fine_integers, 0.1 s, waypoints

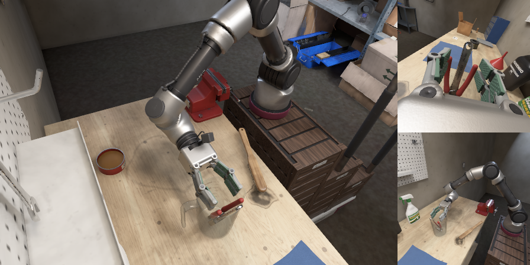R 767 322 1071, -11 97 -23, 99 12 1, 64. Camera 1027 619 1681, -36 -60 -72, -89 46 6
76740,32180,107068,-12730,-14487,-10208,6380

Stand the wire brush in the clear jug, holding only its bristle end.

76197,26853,110068,-13673,-15150,-9832,5980
